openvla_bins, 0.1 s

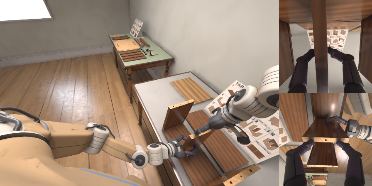R 284 161 477, -6 59 81, -94 24 -25, 63, tips 0 -41 146, 0 39 146. L 277 265 578, 90 0 44, -33 -65 68, 10, tips 0 10 144, 0 -17 145. Base. Head 28 44. Camera 733, 0 -72 -69

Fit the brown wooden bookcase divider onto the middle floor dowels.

128 128 128 128 128 128 139 128 129 128 128 128 128 128 128 128 128 128 128 0 128 128 128 128 128 128 128 128 128 128 128
